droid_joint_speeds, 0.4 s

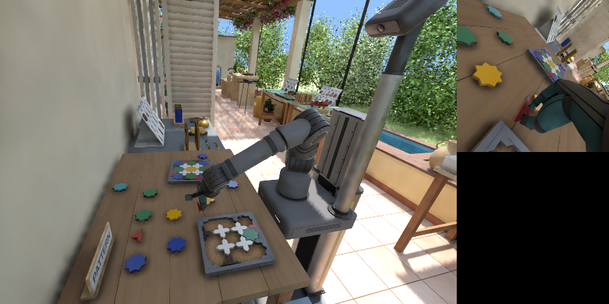R joints -63 38 -51 99 -8 64 108, 466 65 56, 1 0 -100, 7 -100 0, 5, tips 13 29 104, 13 54 105, 6 37 56. Torso joints 526. Base. Camera 555 651 561, -25 -87 -43, -97 25 7

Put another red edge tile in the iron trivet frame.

[-0.04, 0.37, 0.22, -0.71, 0.24, 0.55, 0.31, 1.00, 0.000, 0.000, 0.000, 0.000, 0.000, 0.000, 0.000, 0.000, 0.000, 0.000, 0.000, 0.000, 0.000]
